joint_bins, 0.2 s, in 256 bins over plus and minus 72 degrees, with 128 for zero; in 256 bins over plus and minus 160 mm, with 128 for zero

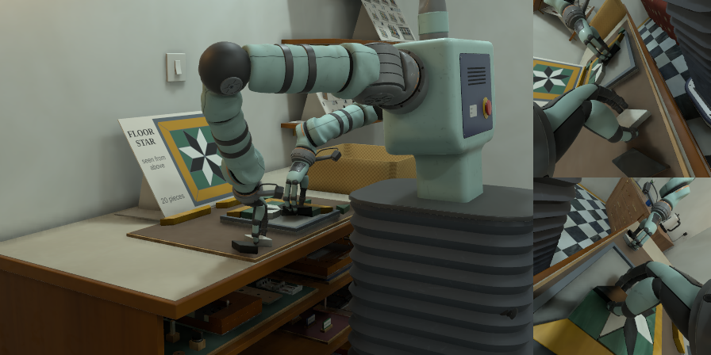R joints 65 45 -77 108 92 -51 -5, 382 -21 51, 0 -1 -100, 0 100 -1, 26, tips 14 20 104, 20 59 105, 6 59 105. L joints 78 78 -114 124 56 -12 16, 345 214 29, 0 0 -100, -38 93 -1, 37, tips 13 -14 104, 20 -64 105, 5 -64 105. Torso joints 268. Base. Camera -441 1390 423, 54 -83 -18, -84 -54 0

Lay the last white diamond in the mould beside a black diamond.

128 128 128 128 128 128 128 40 127 119 130 129 132 129 128 132 129 128 128 128 128 128 128 128 85 128 125 128 128 132 128 128 132 128 128 128 128 128
